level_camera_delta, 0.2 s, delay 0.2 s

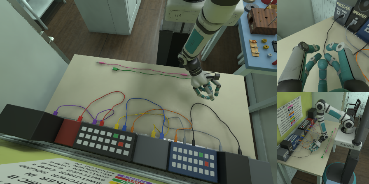R 341 643 258, 54 58 -61, -75 66 -4, 25, tips 0 -28 146, 27 -9 147, 8 10 146, 12 -17 93, -12 -4 147. Base. Camera 735, -6 91 41, 100 7 0

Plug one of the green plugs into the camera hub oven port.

R467507577500463500501t500500500i500500499m500500500r500500500l501500499 B500500500
